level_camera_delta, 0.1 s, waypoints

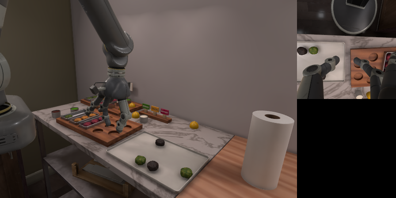R -120 288 652, -7 100 -2, -75 -3 66, 42, tips 0 -33 176, 30 124 157, 0 32 178, -30 124 157. Base. Camera 392, 1 28 96, 100 -3 0

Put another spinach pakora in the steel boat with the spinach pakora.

R555500449501535495501t500501500i500499501m500500500r500500500 B500500500
